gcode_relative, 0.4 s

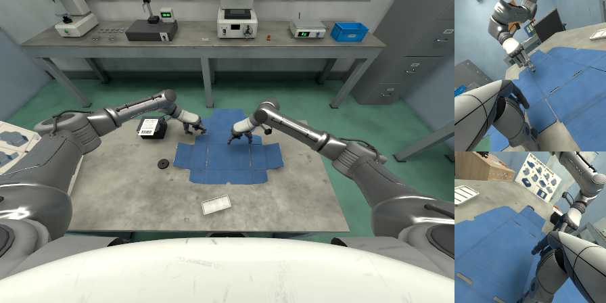R 601 -63 51, -1 -1 -100, 1 100 -1, 65, tips 10 -4 134, 16 106 136, 6 47 80, -11 43 71. L 670 166 38, -1 -11 -99, 1 99 -11, 27, tips 15 -21 122, 17 -81 123, 7 -47 80, -11 -43 71. Base. Head 0 56. Camera 130 -1 676, 55 0 -83, 0 -100 0

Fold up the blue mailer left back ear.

T1 G91 G1 X1.1 Y8.1 Z-38.9
T2 G91 G1 X-0.3 Y0.4 Z0.7 A0.1 B-0.2 C0.1 S27.0
